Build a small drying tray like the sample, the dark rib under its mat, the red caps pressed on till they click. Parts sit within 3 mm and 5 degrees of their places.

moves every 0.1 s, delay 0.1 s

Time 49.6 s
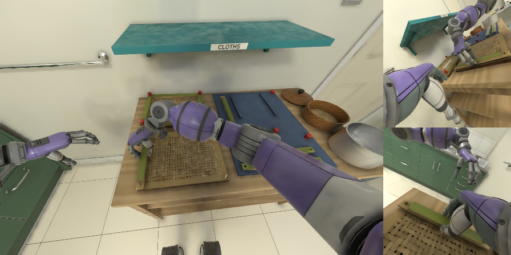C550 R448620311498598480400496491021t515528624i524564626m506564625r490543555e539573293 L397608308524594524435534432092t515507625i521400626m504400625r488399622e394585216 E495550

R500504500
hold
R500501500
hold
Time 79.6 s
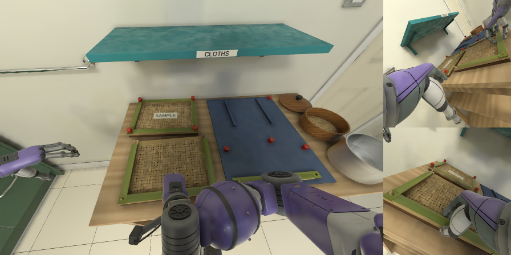C550 R479618278483599502491497600026t515525624i524566625m507566625r490543556e559593273 L385608295524594525435534433092t515507625i521400626m504400625r488399622e396586212 E495550

R541479542t500493500i500508500m500508500r500499505e549475512
R556488550500501500500r500497507e570466504
R563495552r500498507e577460493
R566498545e576456482
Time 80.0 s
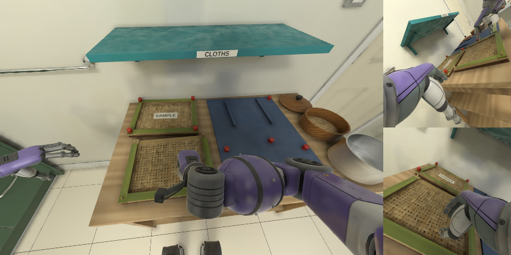C550 R496610296484599502492497600040t515519624i524574625m507574625r490541562e584580275 L384608295524594525435534433092t515507625i521400626m504400625r488399622e396586212 E495550

R565500533r500500503e568455473
R567500522e562452465
R569500513e556448458
R569500503e549444452
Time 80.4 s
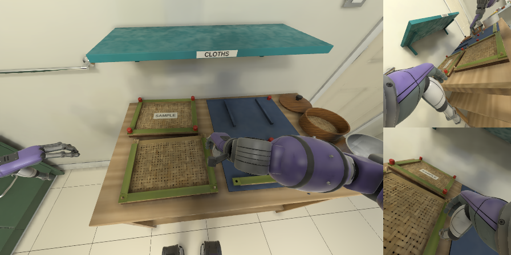C550 R524610309483599502492497600041t515518624i524575625m507575625r490540566e610560261 L385608295524594525435534433092t515507625i521400626m504400625r488399622e396587212 E495550

R568499495
R570500485500501500500
R571500476
R571501472
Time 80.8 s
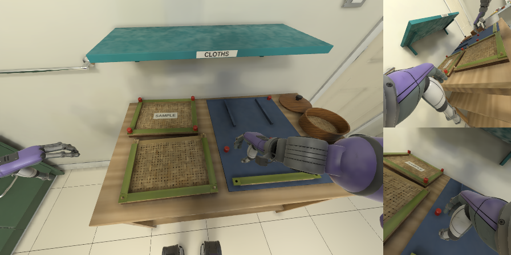C550 R552610305483599502492497600041t515518624i524575625m507575625r490540566e623533239 L385608295524594525435534433092t515507625i521400626m504400625r488399622e396587212 E495550

R566504473
R551515476e498470471
R533524479499500501500
R516521483
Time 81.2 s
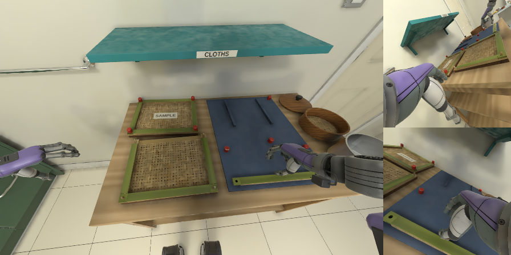C550 R576614294483599502492497600041t515518624i524575625m507575625r490540566e623518227 L385608295524594524435534433092t515507625i521400626m504400625r488399622e396587212 E495550

R506511486
R501503491
R500501494
hold
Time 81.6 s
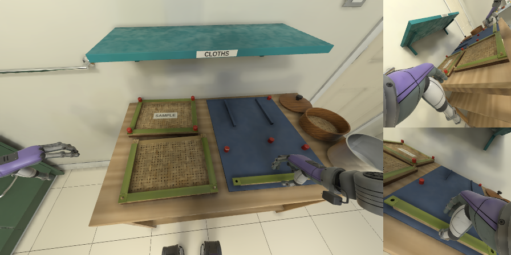C550 R579618289482598501492497600041t515518624i524575625m507575625r490540566e623518224 L385608295524594525435534433092t515507625i521400626m504400625r488399622e396586212 E495550

hold
hold
R500508500t500505500i500496500m500495500
R499515499
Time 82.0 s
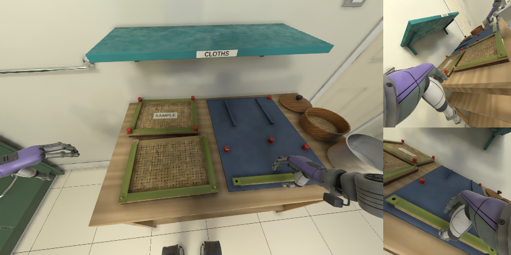C550 R579618289483598501492497600041t515519624i524575625m507575625r490540566e623519224 L385608295524594525435534433092t515507625i521400626m504400625r488399622e396586212 E495550

R499514500i500496500m500495500
R500508500t500503500i500496500m500495500
Rt500503500i500496500m500495500
R500501500t500503500i500496500m500495500
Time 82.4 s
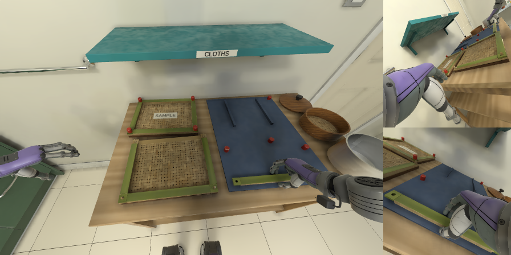C550 R579623289482598501492497600029t515524624i524569625m507567626r490540566e624522226 L385608295524594524435534433092t515507625i521400626m504400625r488399622e396586212 E495550

Rt500504500i500496500m500494499
Ri500496500m500494499
Rt500499500i500496500m500500499
Ri500496500m500501500
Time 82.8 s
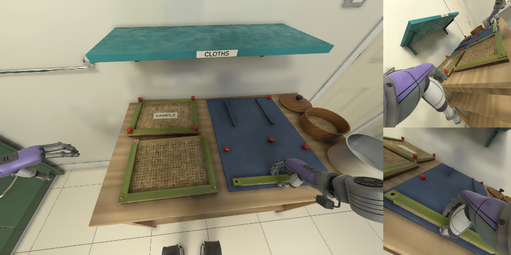C550 R579623289483598501492497600023t515525625i524564625m507563626r490540566e624522226 L385608295524594524435534433092t515507625i521400626m504400625r488399622e396586212 E495550

Rt500504499i499500500m500498499
R500499500t501512498i499498499m499494499r500500498
R500491500t501518496i499495498m499491497r500500497
R500482500t502518495i499492497r500500497
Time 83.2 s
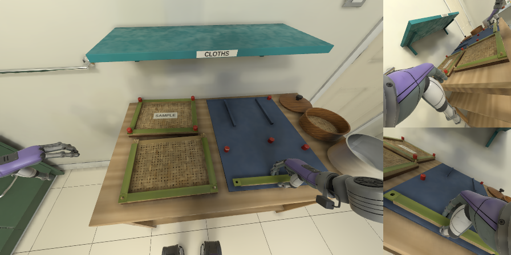C550 R579623289483598501492497600022t515527624i524564625m506563626r490540565e624521225 L385608295524594524435534433092t515507625i521400626m504400625r488399622e396586212 E495550

R500475500t501517495m500490496r500500497
R499474500r500500497
R500481500i499492498r500500497
R500491500r500501497
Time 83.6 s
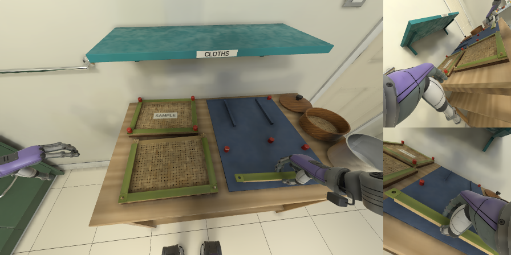C550 R579613289483598501492497600021t515527624i524563625m507563625r490540561e622513222 L385608295524594525435534433092t515507625i521400626m504400625r488399622e396586212 E495550

R500497500
Rr500501497
hold
hold
